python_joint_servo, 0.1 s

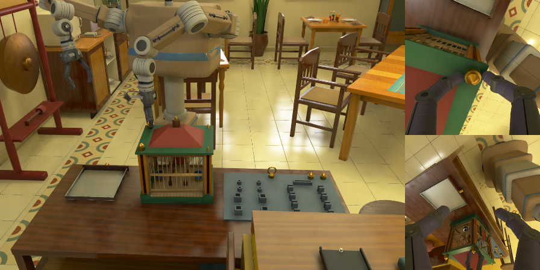R joints 132 60 -124 127 -66 20 -7, 325 -304 359, 7 24 -97, -96 26 0, 69, tips 0 -43 146, 0 42 147. L joints 109 -8 -129 81 -51 25 -141, 402 57 248, -1 0 -100, -79 -61 0, 27, tips 0 23 146, 0 -21 147. Torso joints 731. Base. Camera 1515 664 854, -84 -29 -47, -32 95 -1
right.servo_j([2.310, 1.040, -2.169, 2.216, -1.149, 0.354, -0.128])
right.gripper.move(0.069)
right.move_thumb(0.000, -0.043, 0.146)
right.move_index(0.000, 0.042, 0.147)
left.servo_j([1.903, -0.146, -2.249, 1.412, -0.890, 0.434, -2.459])
left.gripper.move(0.027)
left.move_thumb(0.000, 0.023, 0.146)
left.move_index(0.000, -0.021, 0.147)
torso.move(0.731)
base.move(0.000, 0.000, 0.000)

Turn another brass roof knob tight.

right.move_index(0.000, 0.043, 0.147)
left.servo_j([1.873, -0.130, -2.193, 1.393, -0.962, 0.407, -2.214])
left.gripper.move(0.035)
left.move_thumb(0.000, 0.025, 0.146)
left.move_index(0.000, -0.025, 0.147)
base.move(0.000, 0.000, 0.001)
